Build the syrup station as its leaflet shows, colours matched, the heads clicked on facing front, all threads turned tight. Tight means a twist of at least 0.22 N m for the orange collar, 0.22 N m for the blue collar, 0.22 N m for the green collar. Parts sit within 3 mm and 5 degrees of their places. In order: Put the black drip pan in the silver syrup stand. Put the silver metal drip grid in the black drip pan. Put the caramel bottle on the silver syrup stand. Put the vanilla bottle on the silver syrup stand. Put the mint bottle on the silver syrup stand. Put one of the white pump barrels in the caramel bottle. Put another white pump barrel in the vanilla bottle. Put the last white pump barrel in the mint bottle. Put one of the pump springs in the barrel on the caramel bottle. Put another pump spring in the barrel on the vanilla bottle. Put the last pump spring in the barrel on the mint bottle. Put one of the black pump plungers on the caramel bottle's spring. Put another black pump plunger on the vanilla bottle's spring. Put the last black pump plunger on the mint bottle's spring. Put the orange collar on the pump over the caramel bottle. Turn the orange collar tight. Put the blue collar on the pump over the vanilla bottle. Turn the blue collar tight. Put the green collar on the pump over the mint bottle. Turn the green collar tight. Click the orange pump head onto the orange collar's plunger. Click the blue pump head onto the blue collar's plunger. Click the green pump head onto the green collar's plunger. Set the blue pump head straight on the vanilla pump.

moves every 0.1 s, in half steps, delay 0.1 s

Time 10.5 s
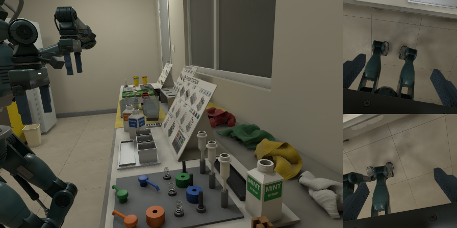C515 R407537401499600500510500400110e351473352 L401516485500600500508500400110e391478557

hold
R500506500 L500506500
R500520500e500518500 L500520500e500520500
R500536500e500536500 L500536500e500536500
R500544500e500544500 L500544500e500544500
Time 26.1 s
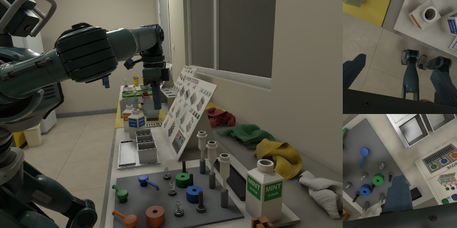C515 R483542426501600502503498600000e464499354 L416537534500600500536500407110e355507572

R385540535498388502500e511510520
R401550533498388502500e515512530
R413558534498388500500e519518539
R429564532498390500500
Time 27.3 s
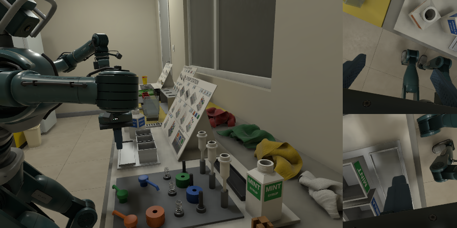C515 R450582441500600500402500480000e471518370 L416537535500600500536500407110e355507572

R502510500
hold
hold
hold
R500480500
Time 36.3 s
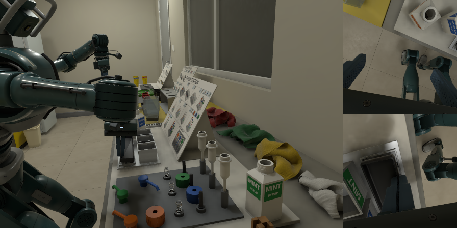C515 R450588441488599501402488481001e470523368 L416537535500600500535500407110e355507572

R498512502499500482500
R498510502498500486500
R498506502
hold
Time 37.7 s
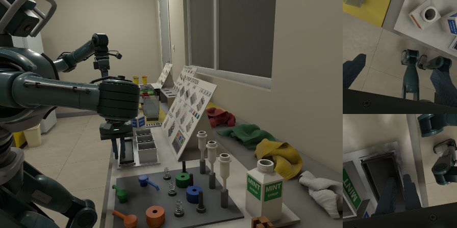C515 R449590441500600500402500482013e471523371 L416537535500600500535500407110e355507572

R506456490 L572524516498460506500
R519430475 L597536525496436508500
R531418453e486448440 L613544531494418506500e576500486
R542420433498500500500 L615550535492408506500
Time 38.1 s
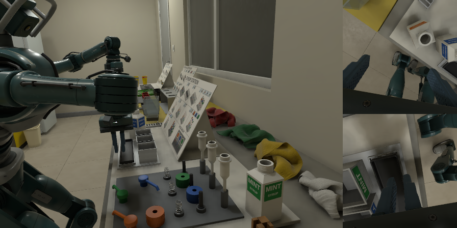C515 R451581439500600500402500482013e470518367 L431542538496600497562500421098e367507570

R550426419 L613554537490406504500
R555432414 L613560537490406502500
R557438412498500500500 L611566535490412502500
R559442408 L609574531492426500500
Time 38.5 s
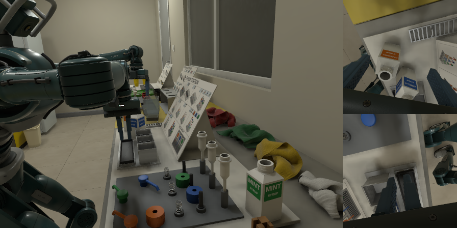C515 R461564422500600501402500481013e462510348 L456554546497599487598500480098e384510566

R561444406 L603582525494448498500
R561446406498500498500 L594590517498476496500
R561450406 L572588508
R559452404496500500500 L544576499502500498500
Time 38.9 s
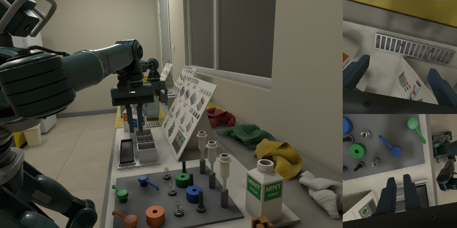C515 R474551402500600501402500481013e449509332 L478572551503598482598501519098e401517556

R559452404 L522550497
R559454408 L508522498
R552462419
R540472439e490492494
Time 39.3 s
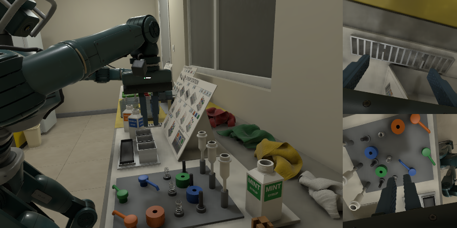C515 R486540381500600501402500481013e442509326 L484583550503598483598500519098e408523549

R525484463
R510494484498502500500
hold
hold
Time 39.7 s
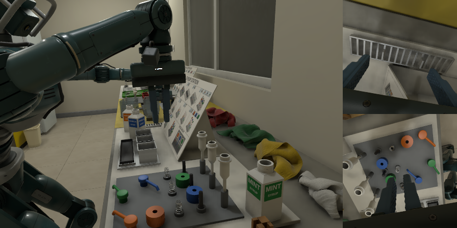C515 R492536372500600501402500481013e441508325 L484583550503599483598500519098e408522550

L500500500
R500500500
L500504500
L506518496
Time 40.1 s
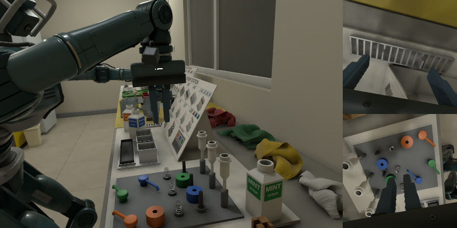C515 R492536372500600500402500482013e441508325 L484583550503598483598500519098e408522550

L510534492500502500500
L508544494
L504542498500500500476
L500528500
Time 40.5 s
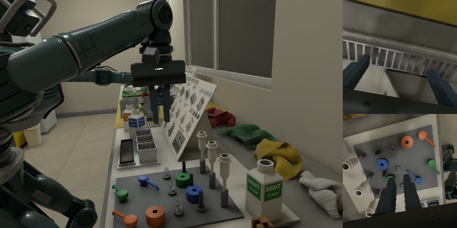C515 R492536372500600500402500482013e441508325 L485591549503598483598500518098e410525547

hold
hold
hold
hold
L502500500500500500492
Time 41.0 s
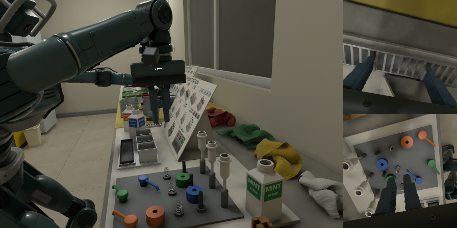C515 R492536372500600500402500482013e441508325 L485593549503598483598500518081e411527546

L502490500
L500472500
L496440504
L494414506
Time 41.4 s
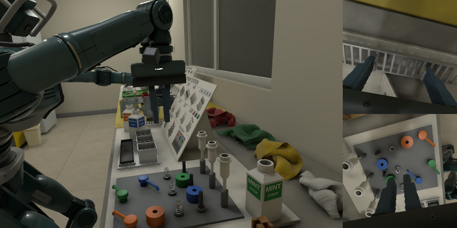C515 R492536372500600500402500482013e441508325 L485589549503599483598500518081e410526546

L488398506
L482390505
L468390499
L452400493
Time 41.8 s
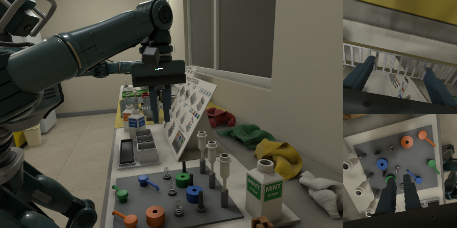C515 R492536372500600500402500482013e441508325 L482566551503599483598500518081e406516551

L433420480498504500500
L417444466498510500500
L412466441500528500500e435484538
L410482415500548502500
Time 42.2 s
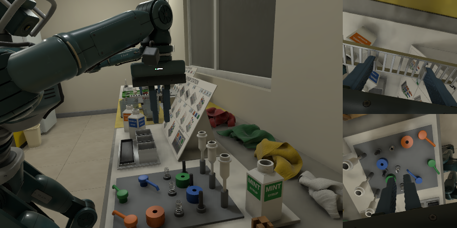C515 R492536372500600500402500482013e441508325 L467550545503599483599499512081e393509561

L417492394498568502500
L425498378498582502500
L438506364500588502500
L452510355500592502500
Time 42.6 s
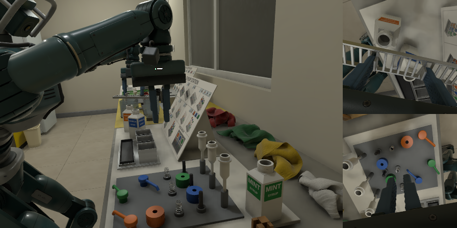C515 R492536372500600500402500482013e441509325 L449548521494599485592499460081e386508565

L464516353500592502500
L476522355498586502500e588504441
L490534362498574502500e592506425
L500544370498562500500e589514415
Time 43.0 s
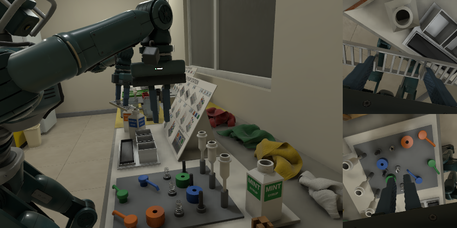C515 R492536372500600500402500482013e441508325 L442552490485598492548500412081e402509555

L511556386498544500500e574522416
L521564403498528500500e562530420
L526576425500514500500
L528580443
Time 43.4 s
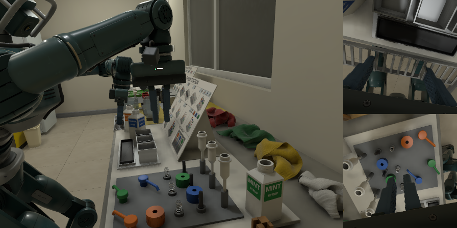C515 R492536372500600500402500482013e441509325 L445565466482598497519500402081e419514537

L525574465
L521562481
L512546490
L508530496
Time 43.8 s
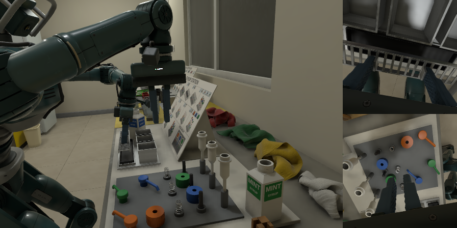C515 R492536372500600500402500482013e441508325 L449580459482598497518500402081e424522528

L504514500
hold
L500500500
hold
L500500500500500498500
L504502500498500490500
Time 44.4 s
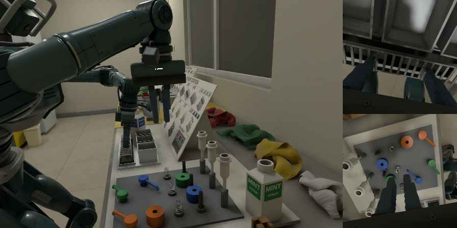C515 R492536372500600500402500482013e441508325 L450583459483598497519500402081e424524527

L508504498497500482500
L506508498499500482500
L502510500498500486500
L500512500498502492500
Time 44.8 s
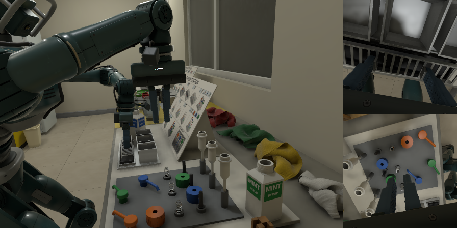C515 R492536372500600500402500482013e441508325 L451584458493600495519497402081e423524529

L498510500
L494506498500500502500
L492504498498500506500
L498506500496500516500
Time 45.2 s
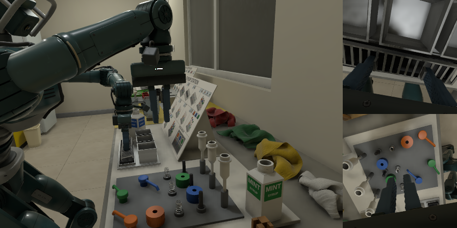C515 R492536372500600500402500482013e441508325 L451586458496600495518496402081e422525529

L502508500493500524500
L502504504496498516500
L500502508
L502504506504500500500
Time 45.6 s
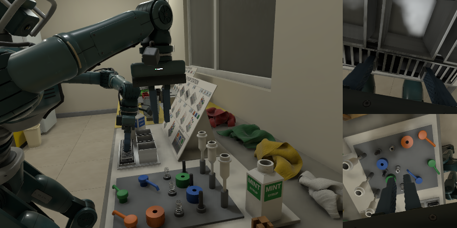C515 R492537372500600500402500482013e441508325 L450588459484598492519495402081e422527528

L502508500508500500500
L502512500508500502500
L500512500
L500508498
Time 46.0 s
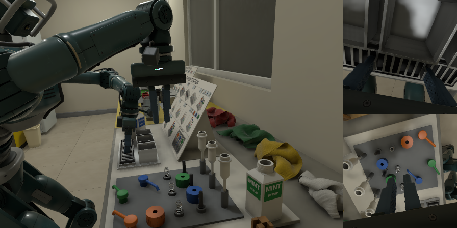C515 R492536372500600500402500482013e441508325 L451589459483598496519500402081e423527527

hold
hold
L500500500
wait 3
L500500500500500500511
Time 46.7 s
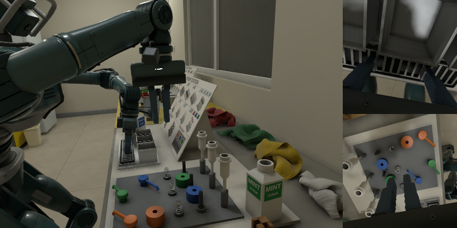C515 R492536372500600500402500482013e441508325 L451590459483598496519500402081e423527526

hold
hold
hold
L500496500
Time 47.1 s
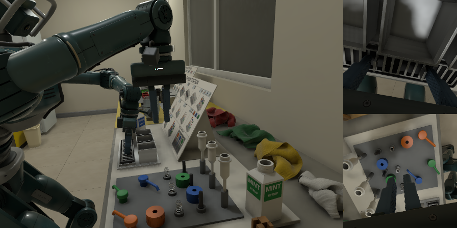C515 R492536372500600500402500482013e441508325 L451590459483598496519500402092e423527526

L500482500
L498460508500496498484
L497434530500484496500
L494420556502472496500
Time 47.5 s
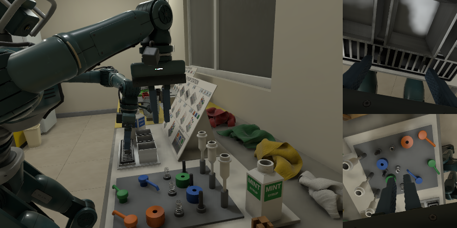C515 R492536372500600500402500482013e441508325 L450583461484599496521500402086e423525528

L492424580502462496500
L491434598502456494500
L491442608504452494500
L489450612504450494500
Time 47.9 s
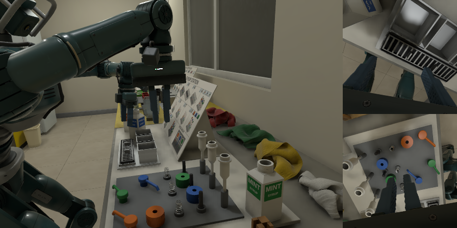C515 R492536372500600500402500482013e441508325 L449567479490599494549499413076e414516543

L489456614504448494500
L489462616506448494500
L491466618508450496500
L489474618506454496500
